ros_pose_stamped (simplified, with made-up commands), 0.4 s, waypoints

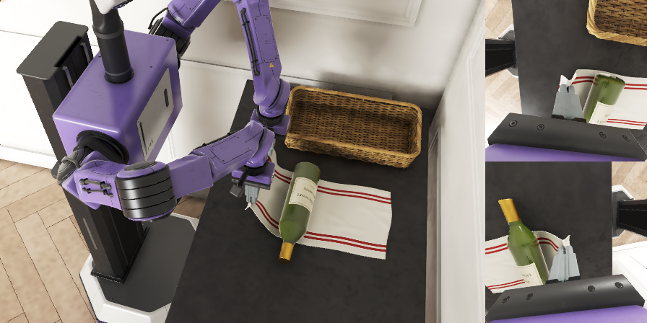R 399 -74 898, 0 0 -100, -100 -2 0, 3. L 398 90 897, 0 0 -100, 100 1 0, 2. Base. Camera 586 -831 1992, -17 61 -78, 96 28 0
right_pose: {position: {x: 0.3988, y: -0.0737, z: 0.8976}, orientation: {x: 0.713, y: -0.702, z: -0.001, w: 0.001}}
right_gripper: {position: 0.0025}
left_pose: {position: {x: 0.3979, y: 0.0897, z: 0.8967}, orientation: {x: -0.705, y: -0.710, z: 0.000, w: 0.000}}
left_gripper: {position: 0.0022}
base: {forward: 0.0000, left: 0.0000, turn_left: 0.000}

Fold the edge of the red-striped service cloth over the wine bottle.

right_pose: {position: {x: 0.3990, y: -0.0732, z: 0.8971}, orientation: {x: 0.709, y: -0.706, z: -0.001, w: 0.000}}
right_gripper: {position: 0.0050}
left_pose: {position: {x: 0.3981, y: 0.0897, z: 0.8962}, orientation: {x: -0.704, y: -0.710, z: 0.000, w: 0.001}}
left_gripper: {position: 0.0000}
base: {forward: 0.0542, left: 0.0000, turn_left: 0.000}
